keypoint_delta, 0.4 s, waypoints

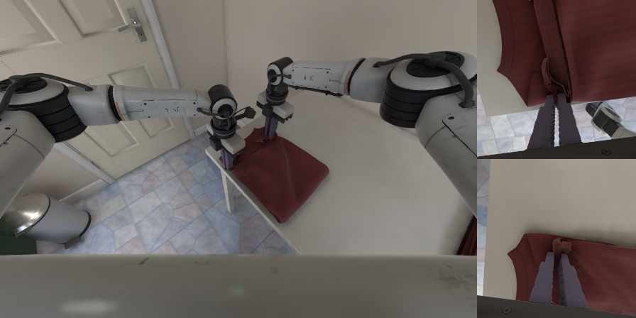R 130 484 468, 4 100 3, 64 0 -77, 10. L -38 485 320, 1 100 0, 64 0 -77, 7. Base. Head 0 55. Camera 1313, 0 82 58, 100 0 0

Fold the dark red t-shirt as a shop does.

R500501501494500505505500493 L501502501504499494495499505 B500500500
